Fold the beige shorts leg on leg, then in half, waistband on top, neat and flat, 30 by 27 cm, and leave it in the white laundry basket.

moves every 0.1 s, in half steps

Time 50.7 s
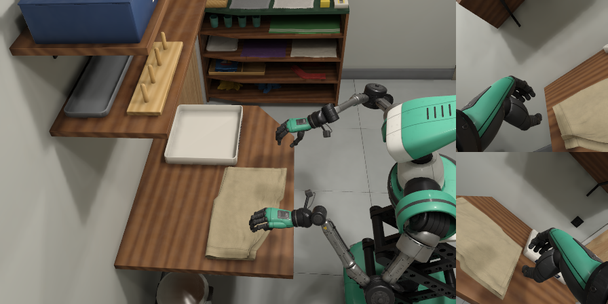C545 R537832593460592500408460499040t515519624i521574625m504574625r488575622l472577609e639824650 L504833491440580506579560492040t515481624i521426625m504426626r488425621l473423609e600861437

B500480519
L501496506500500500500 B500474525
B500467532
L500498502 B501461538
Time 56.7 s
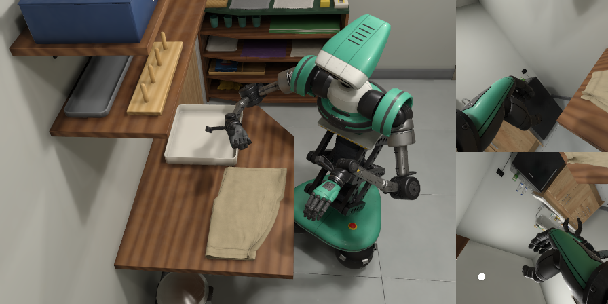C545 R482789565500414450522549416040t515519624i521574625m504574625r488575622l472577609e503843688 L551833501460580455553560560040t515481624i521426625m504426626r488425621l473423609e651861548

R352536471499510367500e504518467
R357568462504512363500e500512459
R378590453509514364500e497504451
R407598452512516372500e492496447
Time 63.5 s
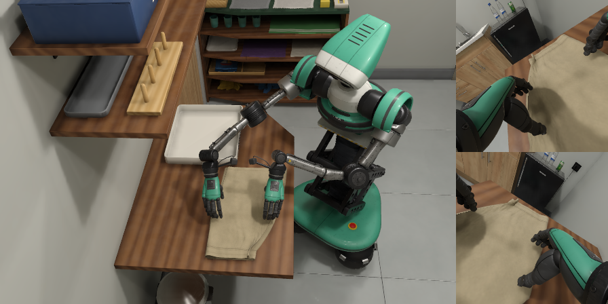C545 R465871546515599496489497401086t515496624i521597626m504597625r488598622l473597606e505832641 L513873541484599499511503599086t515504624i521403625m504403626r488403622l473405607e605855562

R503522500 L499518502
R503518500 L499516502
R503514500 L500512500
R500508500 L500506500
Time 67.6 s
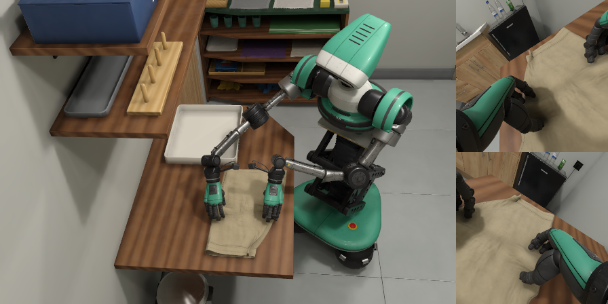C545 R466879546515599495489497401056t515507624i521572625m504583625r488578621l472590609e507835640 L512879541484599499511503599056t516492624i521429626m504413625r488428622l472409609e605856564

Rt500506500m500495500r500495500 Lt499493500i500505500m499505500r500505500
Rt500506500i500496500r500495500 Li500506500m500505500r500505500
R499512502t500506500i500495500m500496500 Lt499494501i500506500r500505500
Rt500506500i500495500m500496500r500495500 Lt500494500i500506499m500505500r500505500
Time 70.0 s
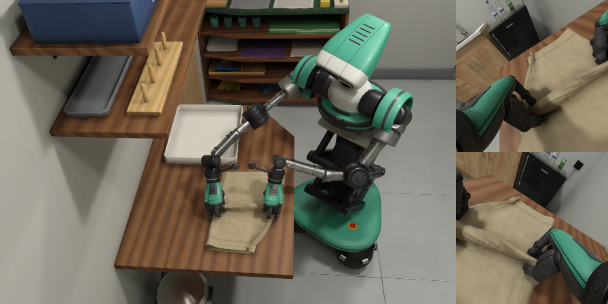C545 R466879546515599496489497401012t516525624i521544623m504559623r488551622l472589609e507835640 L512879541484599499511503599024t515484624i521457623m504435625r488453622l472409609e605856564

Rm500494498r500496498l500499500 Lt501478496i499506497m500503499l500501500
Rt502528490m500496499l500498501 Lt502467492i498512494m500506498
R497514503t502529490m500496500 Lt502468490i498513493m500507497l500502501
Rm500496500 Lt502472491m500507498r499500501l500503501
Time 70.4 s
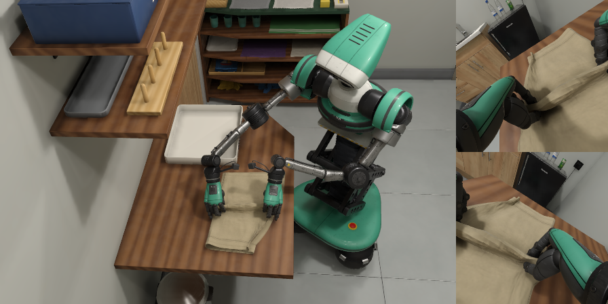C545 R466879546515599496489497401008t516527624i521545624m504555622r487549621l472588610e507835640 L512880541484599500511502599011t516474623i521456623m504438623r488450621l472411609e605856564

Rt503530489m500495499l501500500 Lt502472490m500506499r500502500
L500512497l501501500
Rt503530489 Lt502471490m500504500r500502500
Rm501496499
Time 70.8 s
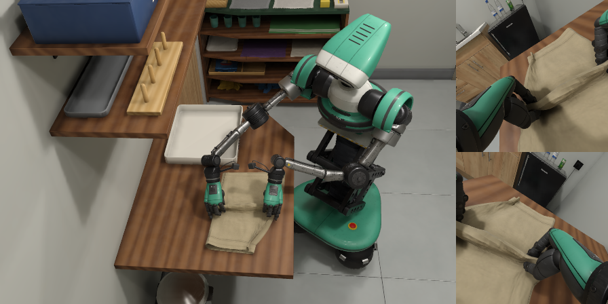C545 R466879546515599495489497401006t516528624i521546624m504553623r487549621l472588609e507835640 L512879541484599500511502599007t517472624i521455624m504444622r488452621l473413610e605856564

R497514500 L500514497
Rt503530488 Lt502471489m500502499l500501500
L500512497
hold
L500514497
R499512502 Ll500501500
L500512497
Rm500496498
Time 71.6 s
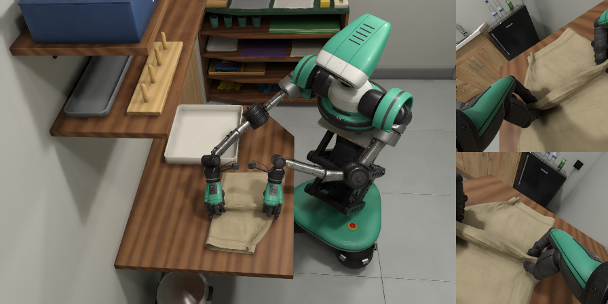C545 R466879546515599496489497401006t516528624i521546624m505552623r487548620l472588609e507835640 L512879541484599500511502599007t517471624i521454624m504445622r487452622l473415610e605856564

Lm500502500
hold
R497514500
L500514497m501503499
hold
Rm500497499 L500512497
Lm500502499
L500514497
Rt503530488
R497512503 L500512497
hold
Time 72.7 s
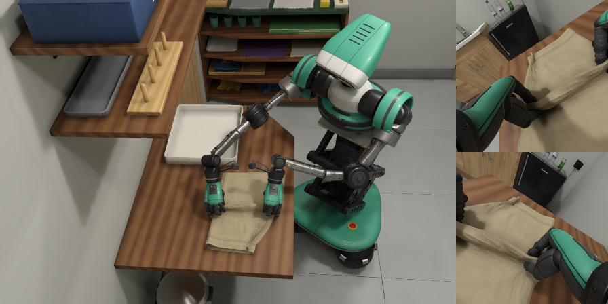C545 R466879546515599496489497401006t516528624i521546624m504552623r488548620l472588609e507835640 L512879541484599500511502599006t517471624i521454624m504446623r487452622l473415610e605856564

R497514500
hold
hold
L500514497
hold
hold
hold
L500512497
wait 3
R497506503 L500506497
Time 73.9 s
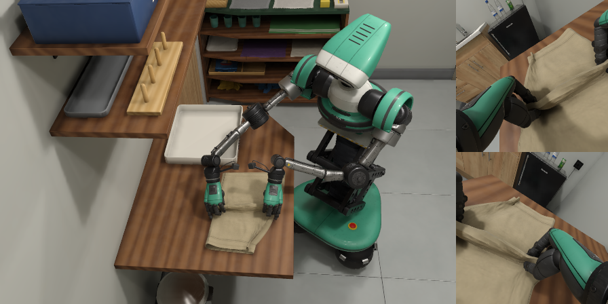C545 R466879546516599496489497401006t516528624i521546624m504552623r488548620l472588609e507835640 L512879541484599500511502599006t517471624i521454624m504446623r487452622l473415610e605856564

R497500503 L500500497e500494490
R497490503m500496498 L500490497e498488483
R499482502 L501482498t502471489e498484483
R499474502 L501474498e497486487
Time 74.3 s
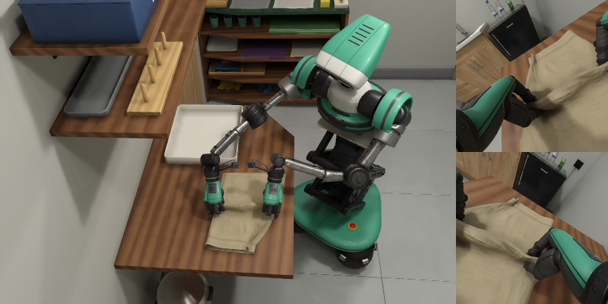C545 R466877546516599496489498401005t516529624i521546624m504551623r488548620l472588609e506835641 L512878541485599500511502599005t517469623i522453625m504447622r487452622l473415610e605855562

R500470500499500502500 L500470500497500500500
R500468503 L500468500
R499466502 L500468500497500500500
R499466502497500500500 L502466501497500500500m500502499
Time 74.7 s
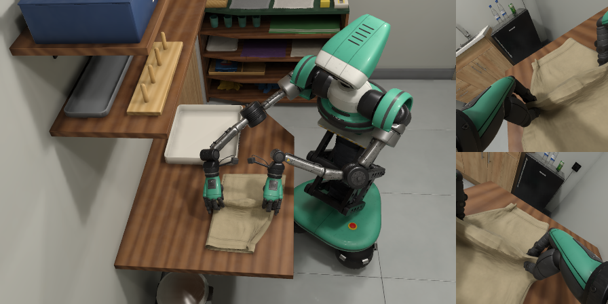C545 R465870547515599496489497401005t516529624i521546624m504551623r488548620l472588609e505833642 L512871541484599498511504599004t517468623i522452625m504447622r487452622l473415610e604852561

R502468501 L502466501497500500500
R502468501497500500500 L502468501497500500500
R502468501497500500500 L500470500497500500500
R500472500494500501500t503530489 L500472500497500500500
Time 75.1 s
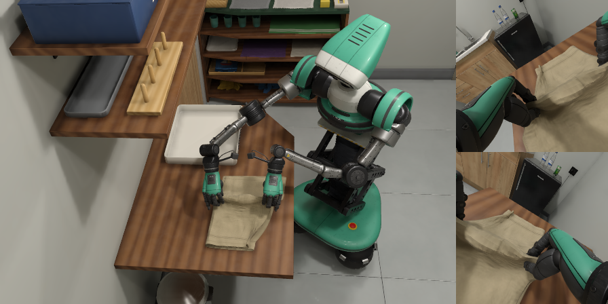C545 R466864547515599493489495401005t516529624i521546624m504551623r488548620l472588609e504832643 L512864541484599496511506599004t517468623i522452625m504447622r487452622l473415610e602850560

R500476503 L500474500497500500500
R500480503497500500500 L502478501497500500500
R500482500497500500500t503530488 L502482501497500500500
R500488500 L502488501
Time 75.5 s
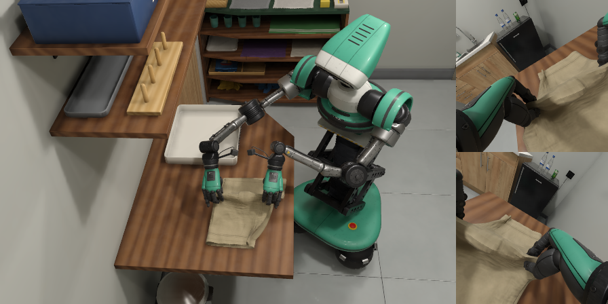C545 R466860547515598491489492401005t516530624i521547625m504552623r488548620l472588609e503831644 L512860541484599494511508599004t517468623i522452625m504447622r487452622l473415610e601849560

hold
L500498500
hold
hold
R502494501 L502494501
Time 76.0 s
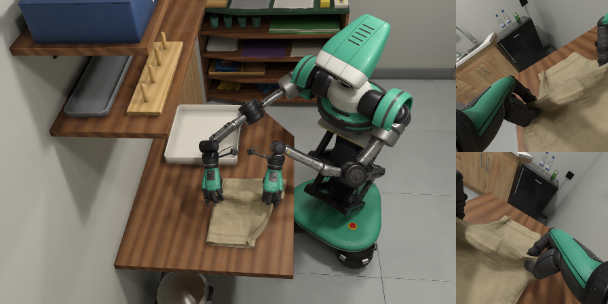C545 R465860547515598490489492401005t516530624i521547625m504552623r488548620l472588609e503831644 L512860541484599494511508599004t517468623i522452625m504447622r487452622l473415610e601849560

R502478501e511488493 L502478501499500502500e498496527
R502458501499500502500e523470485 L502458501e496486551
R503444500e532452480 L502446501e495470566
R503448503e531446479 L503450503e494464563
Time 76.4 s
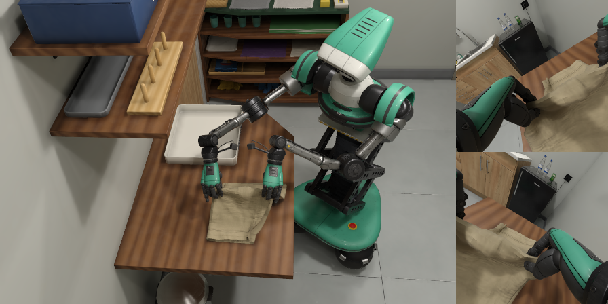C545 R466851547514598490489491401005t516530624i521547625m504552623r488548620l472588609e506826642 L512851541483598494511508599004t517468623i522452625m504447622r487452622l473415610e600846567

R502460501e529448480 L502460501e497466560
R500478500e527454480 L498476499e498472556
R500498500503500500500e520476485 L498496499e497488547
R500506500e509496492 Le495502527
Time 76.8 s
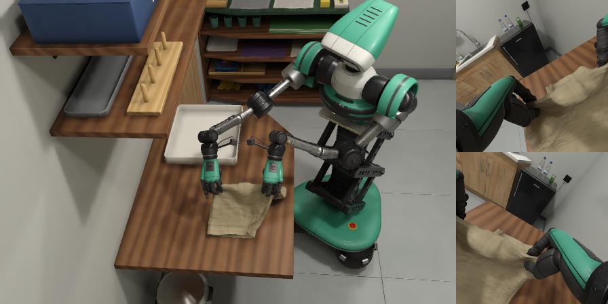C545 R466847547515598491489492401005t516530624i521547625m504552623r488548620l472588609e512817638 L512847541484598494511508599004t517468623i522452625m504447622r487452622l473415610e599840579

hold
L500496500500500500500
hold
hold
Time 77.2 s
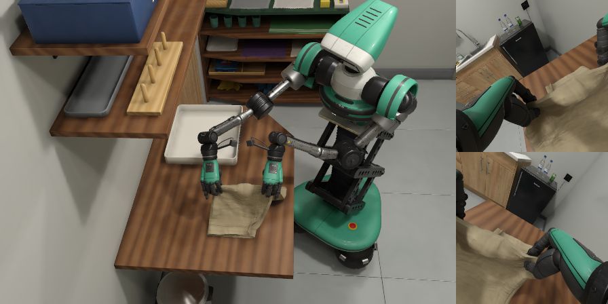C545 R465848547515598491489492401005t516530624i521547624m504552623r488548620l472588609e512818638 L512848541484598494511508599004t517468623i522452625m504447622r487452622l473415610e599841580

hold
hold
L501498498
R500496500497500500500 L501494498498500499500
R502490501494500501500 L502488501496500499500e500496490
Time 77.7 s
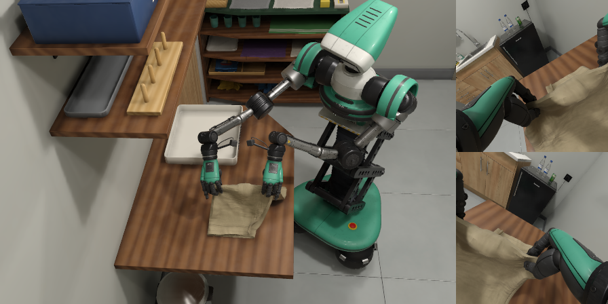C545 R465847547514598490489492401005t516530624i521547625m504552623r488548620l472588609e512818638 L512847541484598493511508599004t517468623i522452625m504447622r487452622l473415610e599841580

R502482501493500502500 L502482504493500502500e501496486
R500478503492500501500 L502480504492500501500e504496483
R500476503490500500500 L502476504492500501500e503492484
R500476503489498501500 L502476504489500501500e501492483
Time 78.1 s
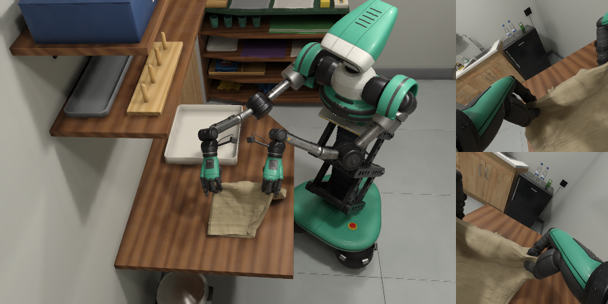C545 R466844547514598485489486402005t516530624i521547625m504552623r488548620l472588609e511820640 L512844541484598488511514598004t517468623i522452625m504447622r487452622l473415610e599839577

R502474501489498501500 L502472504490500502500e501490483
R502474501489500501500 L502472504489500501500e500490482
R502470501489500501500 L502468501489500501500e499486479
R500468503487500503500 L502470501489500501500e500484474
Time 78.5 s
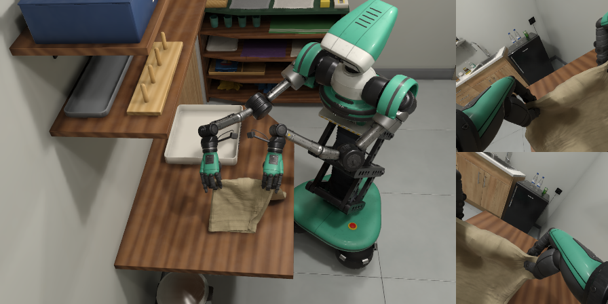C545 R466839547513597478489479403005t516530624i521547625m504552623r488548620l472588609e511822642 L512839542483597481510521597004t517468623i522452625m504447622r487452622l473415610e600837573

R500466503487500503500 L500466503489500501500e501478470
R500466503489500501500 L503466503489500501500e501474467
R502464501489500501500 L503464503489502501500e501472467
R503460503487502500500 L503462500489502501500e501472467
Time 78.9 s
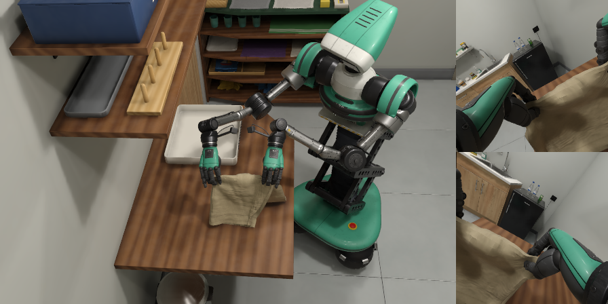C545 R466833547512595470490471405005t516530624i521547625m504552624r488548620l472588609e511823644 L512833542482595473510529595004t517468623i522451625m504446622r487452622l473415610e600833567

R502460504487502500500 L501462498489502501500e500470469
R502460507489504501500 L501460498490504502500e503468468
R502460507490504502500 L501458498490506502500e504464467
R502460507490506502500 L503458497490506502500e507464467
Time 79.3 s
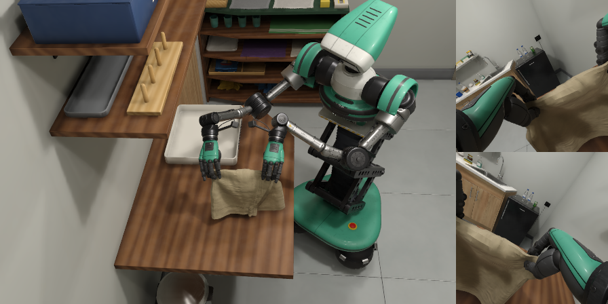C545 R466825547511592462488463408005t516530624i521547625m504552624r488548620l472588609e510825646 L512825541480592467512536592004t517468623i522451625m504446622r487452622l473415610e600826560

R503460505490506502500 L502462494492506501500e506468471
R505464504492508501500 L502464491492508501500
R506466502494510501500 L503466490494510501500
R507468501494512501500 L504468485494512501500
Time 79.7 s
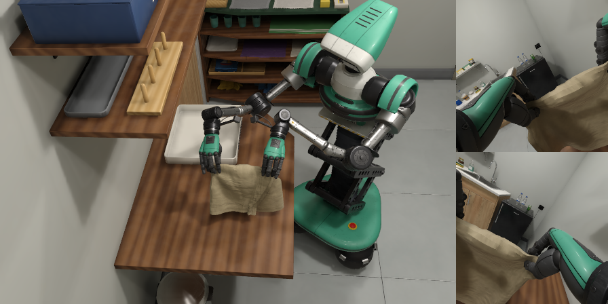C545 R467817548507589456483457411005t516530624i521548625m504552624r488548620l472588609e510826647 L513817539477589462517542589004t517468623i522451625m504446623r487452622l473415610e601821555

R510466500493514502500 L505468478496516502500
R516470500494518501500 L507470472496518502500
R518470500496520502500 L507470467496520502500
R518474500496522502500 L507474464496522502500
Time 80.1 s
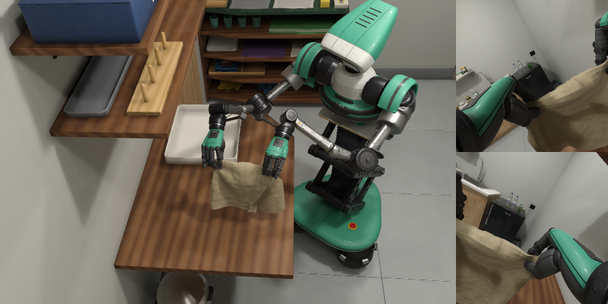C545 R469811548502588452474454415005t515530624i521548625m504552624r488548620l472588609e511828649 L513812535473588462525545586004t517468623i522451625m504446622r487452622l473415610e606821551

R518478500497522503500 L507478464496522502500
R518484500499520502500 L507482467499520502500
R517488498500518500500 L504486467500520500500
R517490498500518500500 L503490468500518500500
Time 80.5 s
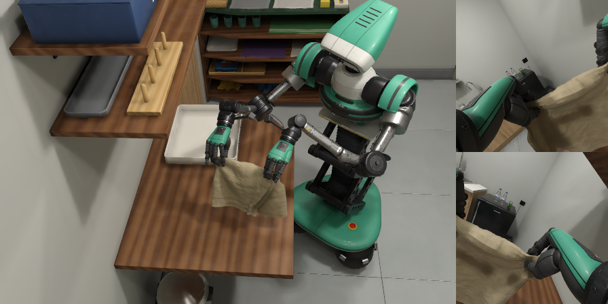C545 R472808547494587451463453420005t515530624i521548625m504552624r488548620l472588609e512830649 L514807528467587465537547580004t517468623i522451625m504446622r487452622l473415610e612821546

R515492497500518500500 L501494470500518500500
R517492496500516500500 L503494471499516502500
R515492494500514500500 L503494471499516502500
R516494493500514500500 L503494474500516500500
